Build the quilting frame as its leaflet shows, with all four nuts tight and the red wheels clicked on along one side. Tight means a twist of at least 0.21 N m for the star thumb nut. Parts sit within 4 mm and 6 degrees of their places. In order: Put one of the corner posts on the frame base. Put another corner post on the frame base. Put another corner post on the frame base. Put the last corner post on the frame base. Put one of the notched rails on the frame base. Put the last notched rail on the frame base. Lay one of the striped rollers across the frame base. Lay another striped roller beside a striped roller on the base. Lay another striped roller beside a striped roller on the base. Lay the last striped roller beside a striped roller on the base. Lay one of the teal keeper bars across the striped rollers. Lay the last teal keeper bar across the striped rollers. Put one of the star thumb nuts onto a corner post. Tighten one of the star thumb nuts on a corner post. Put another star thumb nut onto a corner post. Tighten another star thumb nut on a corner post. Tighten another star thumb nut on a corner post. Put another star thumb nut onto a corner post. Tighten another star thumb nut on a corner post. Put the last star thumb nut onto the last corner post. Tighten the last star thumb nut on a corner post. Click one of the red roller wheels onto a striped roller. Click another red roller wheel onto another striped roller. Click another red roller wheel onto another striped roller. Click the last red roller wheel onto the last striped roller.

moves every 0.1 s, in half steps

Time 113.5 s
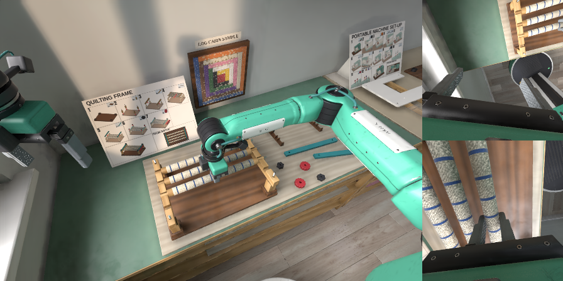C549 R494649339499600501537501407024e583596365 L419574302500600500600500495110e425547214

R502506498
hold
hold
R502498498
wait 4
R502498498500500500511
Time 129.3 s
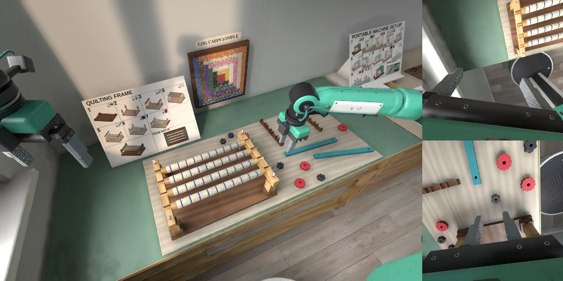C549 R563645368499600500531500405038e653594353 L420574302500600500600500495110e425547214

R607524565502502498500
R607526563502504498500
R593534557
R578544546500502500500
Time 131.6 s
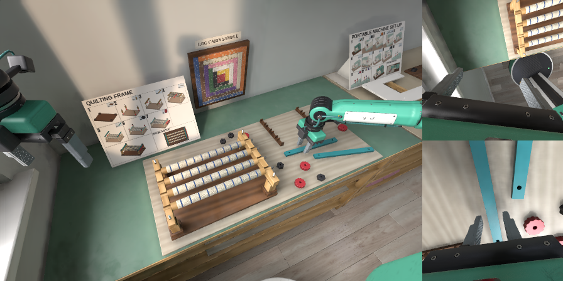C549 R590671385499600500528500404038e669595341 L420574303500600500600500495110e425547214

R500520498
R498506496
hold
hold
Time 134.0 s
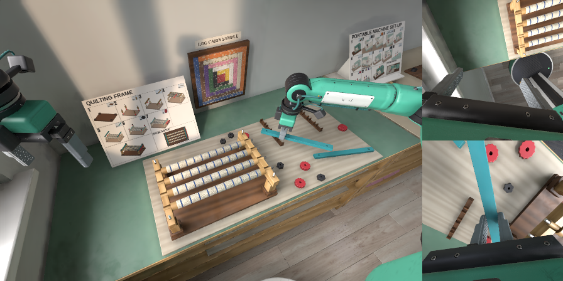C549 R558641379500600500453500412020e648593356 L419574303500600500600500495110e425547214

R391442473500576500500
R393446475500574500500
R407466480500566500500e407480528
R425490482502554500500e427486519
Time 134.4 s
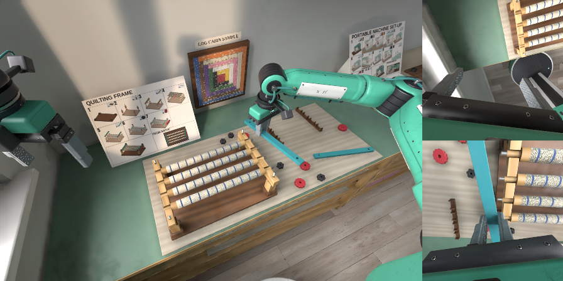C549 R536631374500600500415500447020e627589363 L419574303500600500600500495110e425547214

R453514488502534500500e449504512
R474530491500518500500e472516507
R492530496e490512502
R498520498
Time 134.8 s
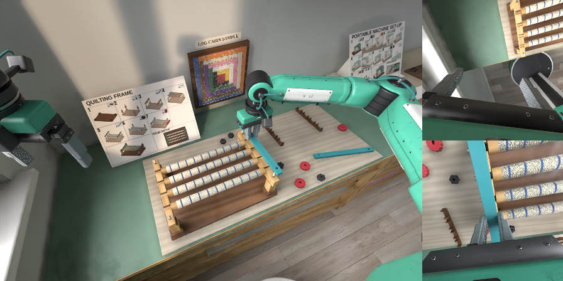C549 R529636373500600500407500463020e621591365 L419574303499600500600501495110e425547214

R500508498
hold
hold
R502498498500502500500
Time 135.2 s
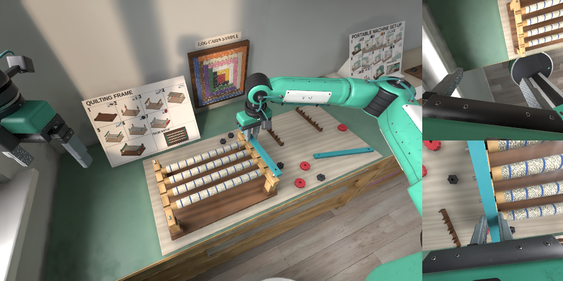C549 R529638373500600500407500462020e621591365 L419574302500600500600500495110e425547214

hold
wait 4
R502498498
hold
hold
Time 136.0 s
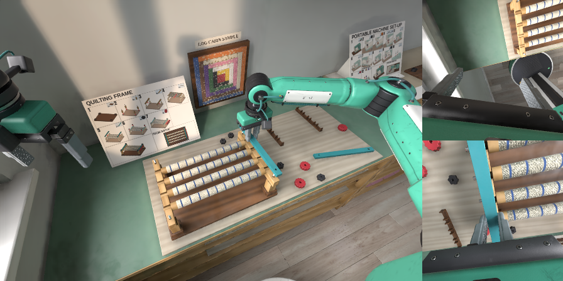C549 R529638373500600500407500463020e621591365 L419574303500600500600500495110e425547214

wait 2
R500498496502500500500
hold
R498500496
R498504496502500500500
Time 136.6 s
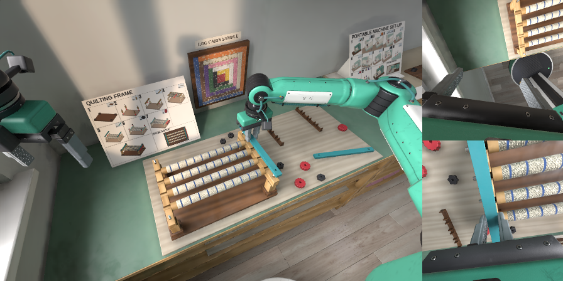C549 R529638373500600501407500463020e621591365 L419574302500600500600500495110e425547214

R500508498
R502508498
R502508498
R500508496
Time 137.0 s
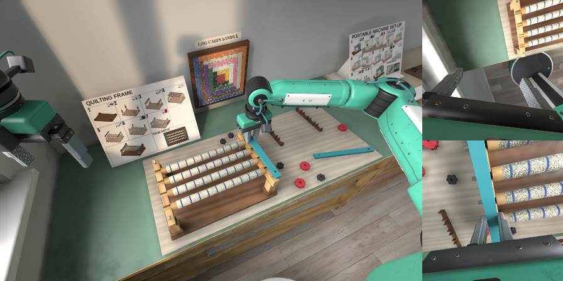C549 R529640373500600502407501463020e621592365 L419574303500600500600500495110e425547214

R500508498
R500508498
R500508498
R500508498
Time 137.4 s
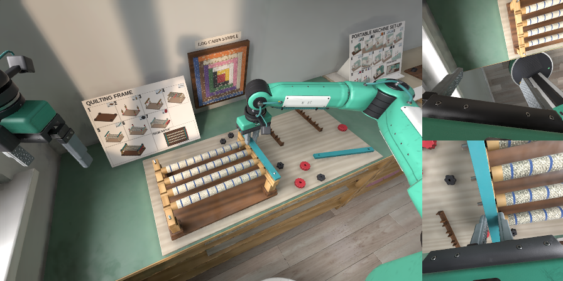C549 R529642373500600502407501463020e621593365 L419574303500600500600500495110e425547214

R500508498
R500508496
R500508496
hold
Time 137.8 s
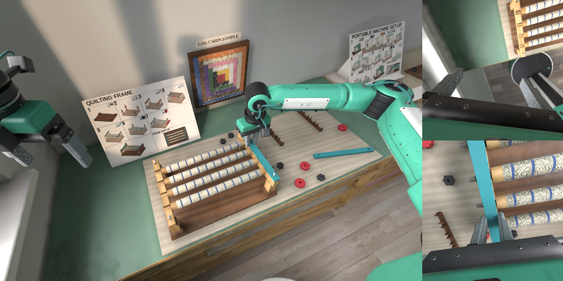C549 R529644372500600502407501463020e621594365 L419574303500600500600500495110e425547214

R500502498
hold
hold
R500500498500500500515
hold
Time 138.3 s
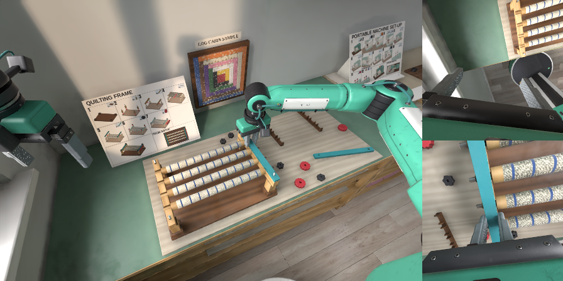C549 R529645372500600501407501463023e621594365 L419574302500600500600500495110e425547214

hold
hold
hold
hold
R502488498
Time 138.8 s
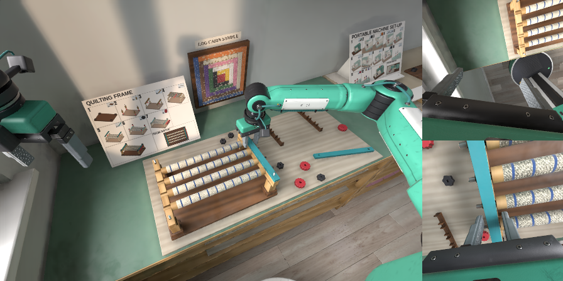C549 R529645372500600501407501463035e621594365 L419574302500600500600500495110e425547214

R502478498
R504460498500498500500
R512446499500494500503
R534448500500486502500
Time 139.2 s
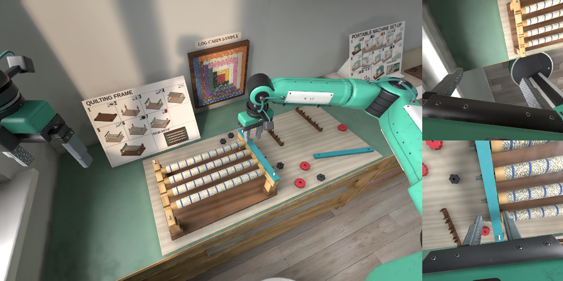C549 R531636373500600501408500460038e622592365 L419574303500600500600500495110e425547214

R562464501500476500500
R592492502500464500500
R612516503500454500500
R624530506500450500500
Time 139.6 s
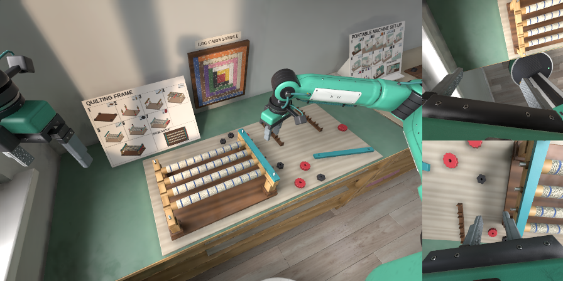C549 R551636373499600501423500436038e639592360 L420574303500600500600500495110e425547214

R626534506500450500500
R626534504500450500500
R626534504500450500500
R626534504500448498500
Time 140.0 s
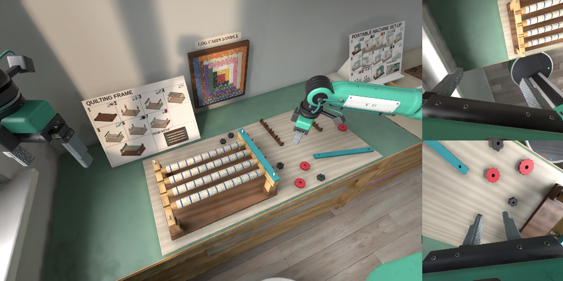C549 R577644375498600501451500413038e663593346 L420574303500600500600500495110e425547214

R624534504500448498500
R624534504500448500500
R624534506500450500500
R620536504500452500500e562494425
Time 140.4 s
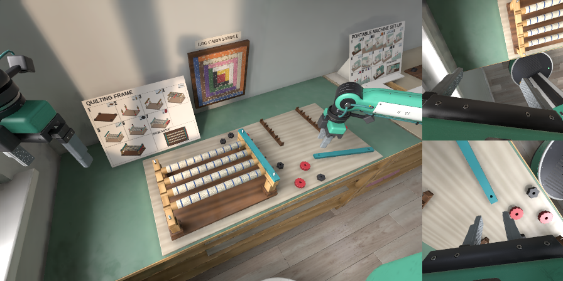C549 R604652376498600501486500401038e681591328 L420574302500600500600500495110e425547214

R610536503500454500500e549500432
R586536502500464500500e532496449
R562534503500474498500
R532528500500486498500
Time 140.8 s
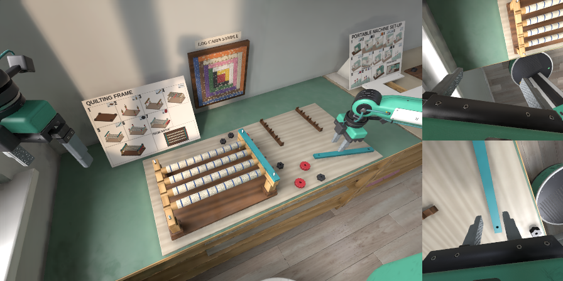C549 R620661377498600500510500401038e689590317 L420574302499600500600501495110e425547214

R512518499
R502508498
hold
hold
hold
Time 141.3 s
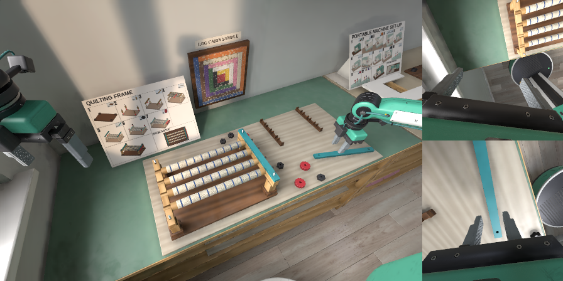C549 R621663377498600500511500401038e689589316 L420574303500600500600500495110e425547214

hold
hold
R498496498
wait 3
R500512496
R500528496
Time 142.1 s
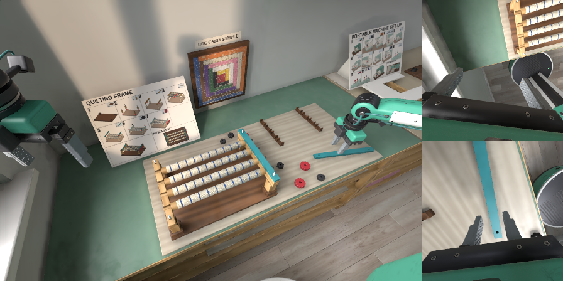C549 R620664377498600500511500401038e689589316 L420574302500600500600500495110e425547214

R500542498502498498500
R500548498
R498538496
R500522496
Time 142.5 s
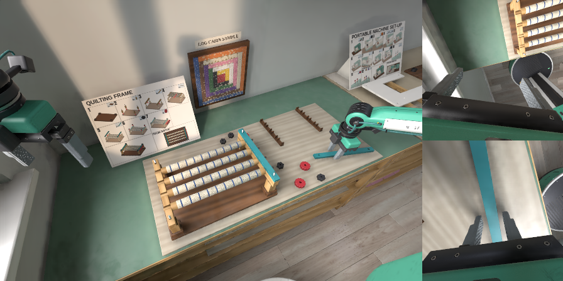C549 R620673377499600501511501401038e687589319 L419574303500600500600500495110e425547214

hold
hold
R500498496500500500462
R500498498
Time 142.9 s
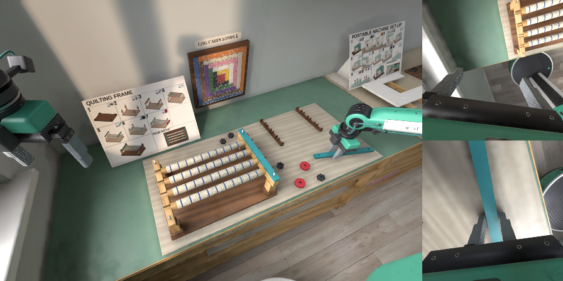C549 R620674377499600501511501401021e687589319 L420574303500600500600500495110e425547214

hold
hold
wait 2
R500490496
R498478496
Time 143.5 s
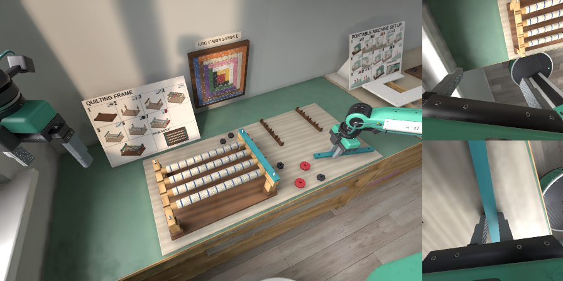C549 R620673377499600501511501401020e687589319 L420574303500600500600500495110e425547214

R490456494500496500500
R478436491500492500500e502506498
R457420482500484500500e496512508
R437410475500474500500
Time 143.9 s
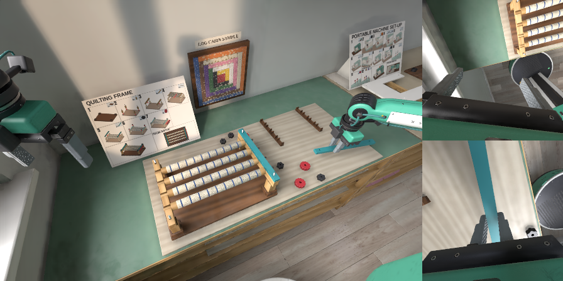C549 R614659374499600501520501402020e688590318 L420574302499600500600501495110e425547214

R421406470500468500500
R415406468500466500500
R412406466500464500500
R410408464498464500500
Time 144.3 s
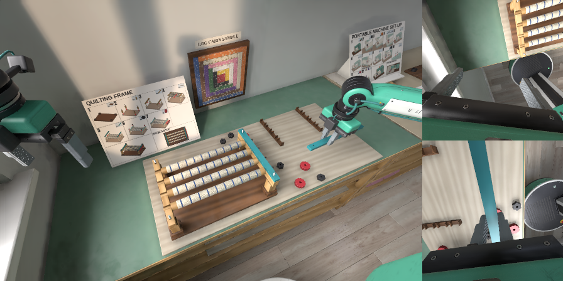C549 R596639368499600501544501410020e682591327 L419574303500600500600500495110e425547214

R410410464498464500500
R406416463500464500500
R400432461500464500500
R394452459500464500500e402488577
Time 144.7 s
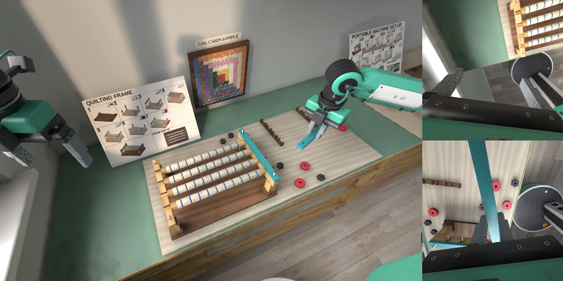C549 R576624361499600501566501425020e667591343 L420574303499600500600501495110e425547214

R386474457500464500500e394484575
R378490452500464500500e382488572
R376498452500464500500e375494566
R376498452500466500500e371490556
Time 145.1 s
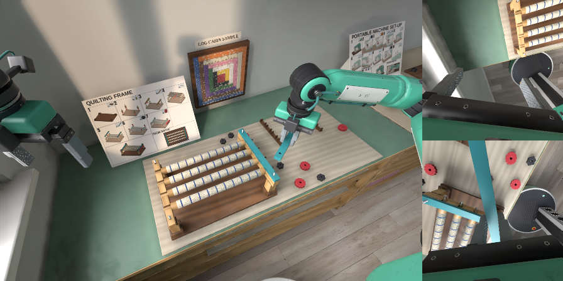C549 R550622352500600501584500445020e643588358 L419574303499600500600501495110e425547214

R376498452500466502500
R376496450500464502500
R376496450500464502500
R376498452500464500500
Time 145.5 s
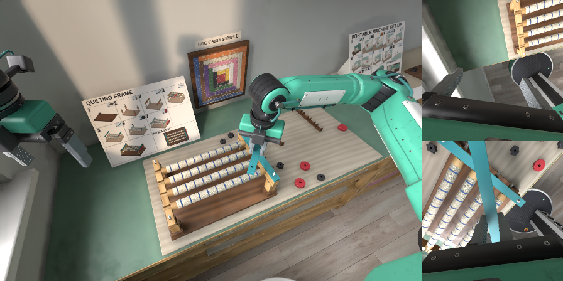C549 R524621342500600500595500468020e615587366 L419573302500600500600500495110e426548214

R376498452502464500500
R378500452502464502500
R378502452500464502500
R378504454500464502500e369494476
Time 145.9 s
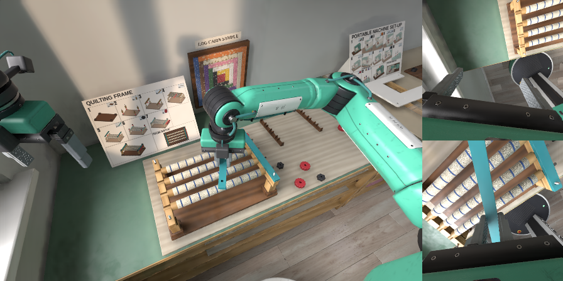C549 R498622332500600501600500495020e585586365 L419574302500600500600500495110e425548214

R378506454500464502500
R378510454502464502500
R378514454502464502500
R380514456500466502500
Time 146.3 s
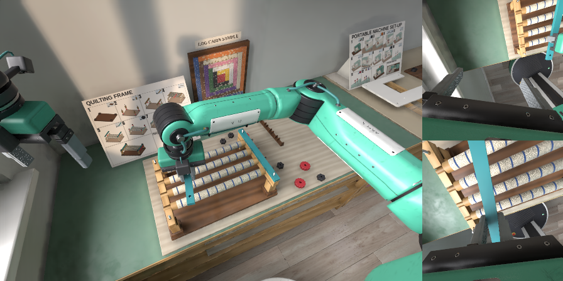C549 R471624323500600501598499521020e559585357 L419574302500600500600500495110e425547214

R394524463500470502500
R413536468500474502500
R443548479502482502500
R468550490502490502500
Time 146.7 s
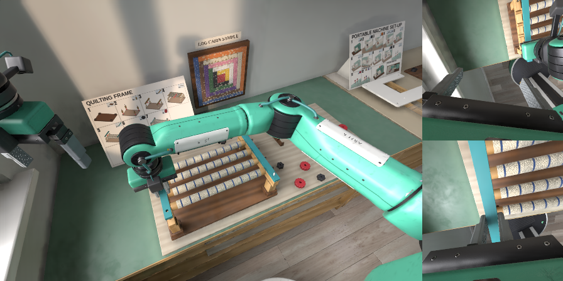C549 R455632317500600502593499537020e542588346 L419574302500600500600500495110e425547214

R490540500
R500524502
R504510502
hold
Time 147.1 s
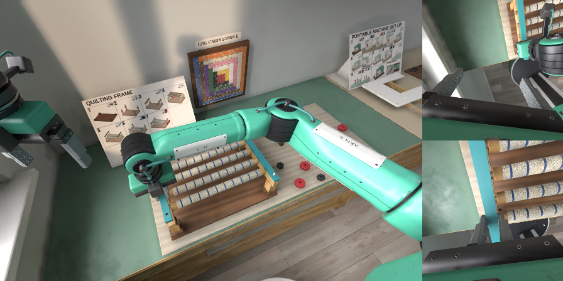C549 R454637317500600502593500538020e541591346 L419574302500600500600500495110e425547214

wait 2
R502498500
hold
R504498500
R504500502
R504502502
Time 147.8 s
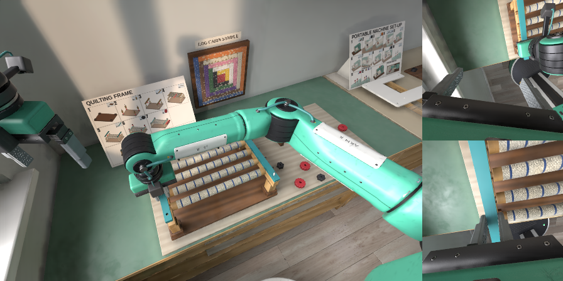C549 R454637317500600502593500538020e541591346 L419574302500600500600500495110e425547214

R504504502
R504506500
R504508500
R504508500
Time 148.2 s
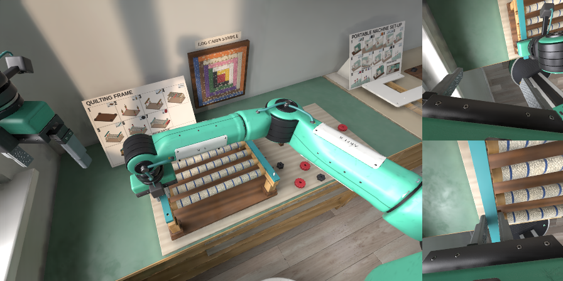C549 R454639318500600502593500538020e542592346 L419574302500600500600500495110e425547214

R502508500
R502508498
R502508498
R502508500
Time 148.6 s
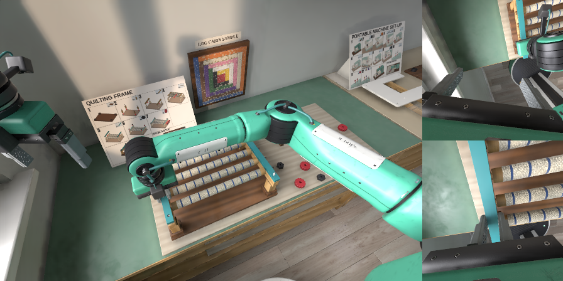C549 R454641318500600502593500538020e542593346 L419574302500600500600500495110e425547214

R502508500
R504510500
R504510498
R502508498
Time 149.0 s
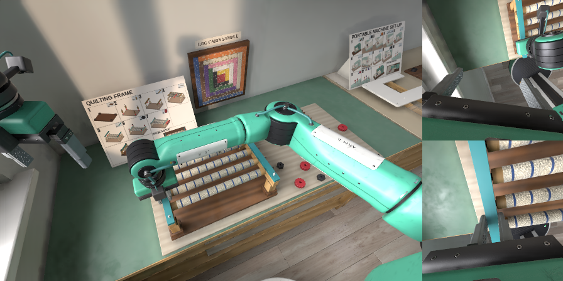C549 R454644318500600502593500538020e542595346 L419574302500600500600500495110e425547214

R502506500
R502504500
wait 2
R502498500
hold
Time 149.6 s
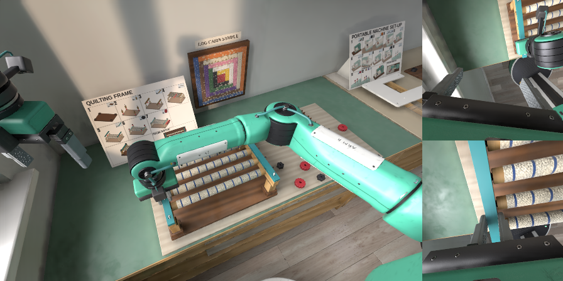C549 R454645318500600502593500538020e542595346 L419574302500600500600500495110e425547214

hold
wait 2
R502498500500500500515
hold
hold
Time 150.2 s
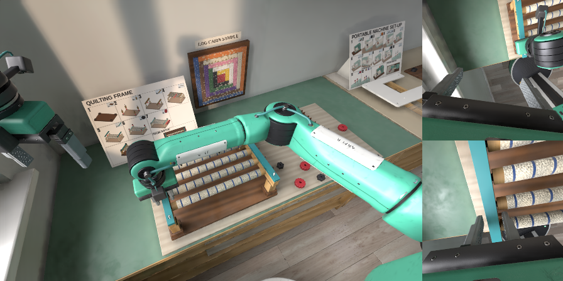C549 R454645318500600502593500538035e542595346 L419574302500600500600500495110e425547214

R504498498
hold
hold
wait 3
R506500502
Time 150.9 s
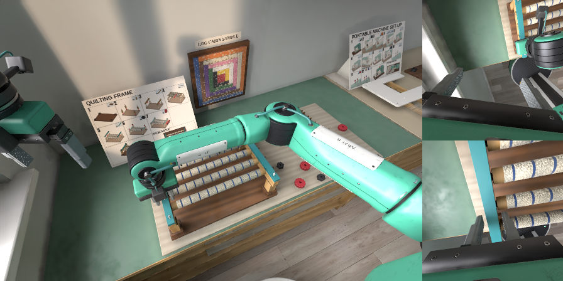C549 R454645318500600502593500538035e542595346 L419574302500600500600500495110e425547214

hold
hold
hold
R502490498
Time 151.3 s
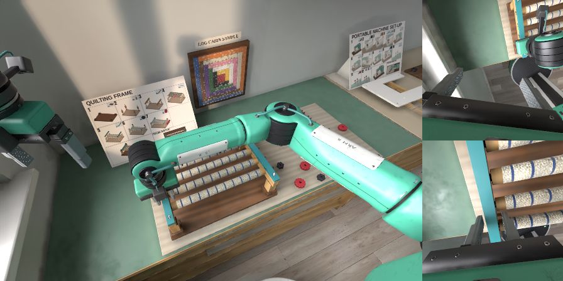C549 R454645318500600502593500538035e542595346 L419574302500600500600500495110e425547214

R504478500
R506458504
R510442510500504502507
R521442531500512502500
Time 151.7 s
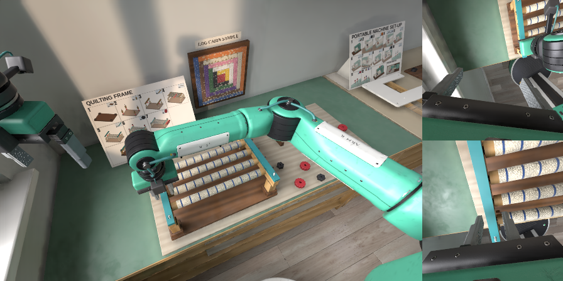C549 R455636320499600502593500536042e543591347 L419574302500600500600500495110e425547214

R535456556500518500500
R550480582500526500500
R563500601500534500500
R569514613500536500500
